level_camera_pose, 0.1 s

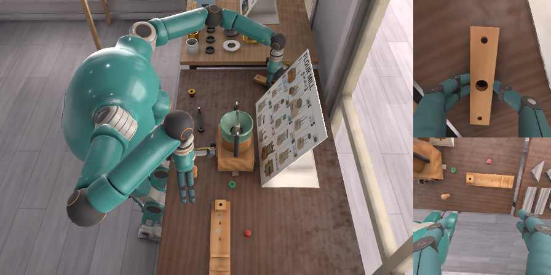R -88 881 548, 0 100 1, 8 1 -100, 124, tips 0 -71 146, 12 70 146, -12 70 147. L 271 1195 1265, 1 100 0, -52 0 -85, 34, tips 0 25 144, 12 -26 146, -12 -26 146. Base. Camera 1221, -3 79 62, 100 3 0
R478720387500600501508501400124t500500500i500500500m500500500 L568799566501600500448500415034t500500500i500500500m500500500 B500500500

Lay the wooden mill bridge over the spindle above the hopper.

R478720387500600501508501400125i500499500 L565789566500600500446500416019t500478492i500520494m500518495
